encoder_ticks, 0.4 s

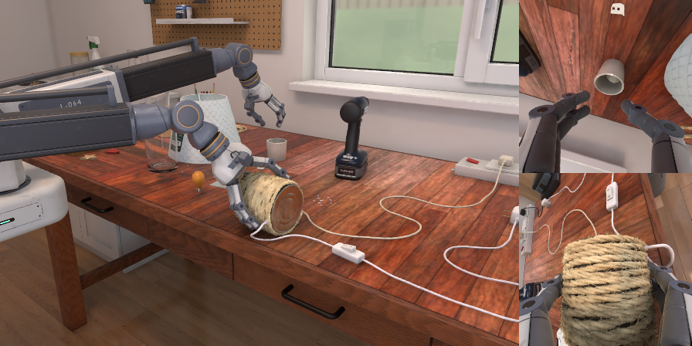R joints -60 91 258 -15 -51 168, 506 534 70, 50 46 -73, -6 -82 -56, 110, tips 0 -63 146, 12 64 147, -12 65 148. L joints 77 99 231 -2 -68 -64, 213 925 131, 8 52 -85, -97 -16 -19, 43, tips 0 31 146, 12 -30 147, -12 -29 147. Torso joints 483. Camera 1012 -130 422, -59 74 -33, 78 62 0
1360,3088,258,1876,1469,3965,110,0,-63,146,12,64,147,-12,65,148,2925,3180,231,2020,1278,1314,43,0,31,146,12,-30,147,-12,-29,147,483

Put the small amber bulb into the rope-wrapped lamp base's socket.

1361,3088,258,1878,1469,3965,95,0,-38,148,12,45,150,-12,43,150,2914,3199,208,2033,1162,1732,43,0,31,146,12,-30,147,-12,-29,147,483
